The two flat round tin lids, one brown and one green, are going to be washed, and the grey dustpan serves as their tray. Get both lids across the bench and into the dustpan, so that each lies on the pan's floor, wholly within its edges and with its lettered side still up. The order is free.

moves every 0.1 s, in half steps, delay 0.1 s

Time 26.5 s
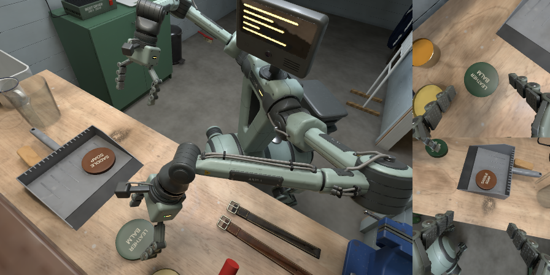C549 R455618389475589462416500554116e481586493 L473640295457588482462500592116e584585299

L493512497
L489526494
L486530492
L488528492
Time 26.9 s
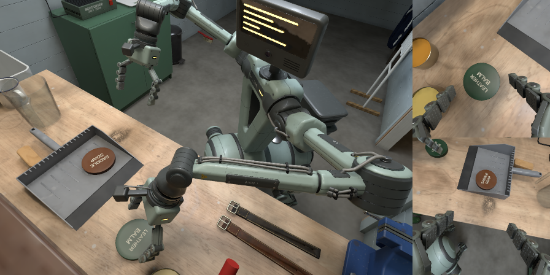C549 R455618389476589462416500554116e481586493 L471644295457588482462500592116e583585298

L491520496
L493516497
L493512497
L496508499500500500474
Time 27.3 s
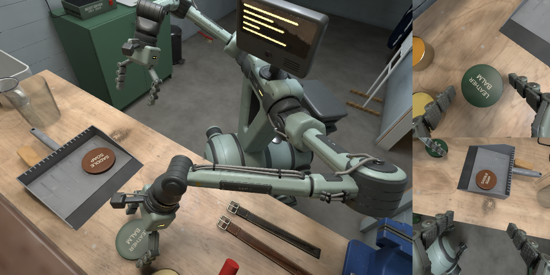C549 R455618389475589462416500554116e481586493 L469648293457588482462500592116e580586298

L498504498
L498502500
L498502500
hold
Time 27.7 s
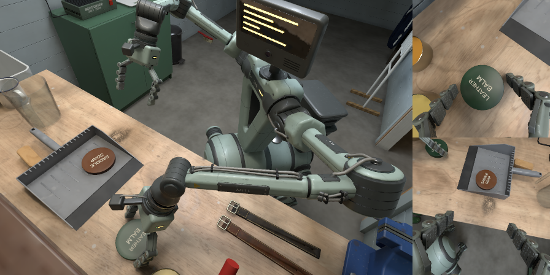C549 R455618389475589462416500554116e481586493 L469649293457588482462500592102e580586298

hold
hold
L502502500500500500493
L500502500500500500504
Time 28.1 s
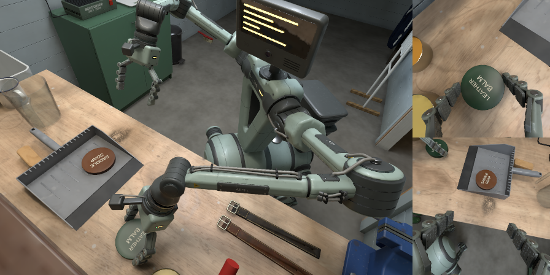C549 R455618389476589462416500554116e481586493 L468649293457588482462500592096e579586298

hold
L500502500
L500498500
L496476503
L487450507
L469432520500504500500e472460524
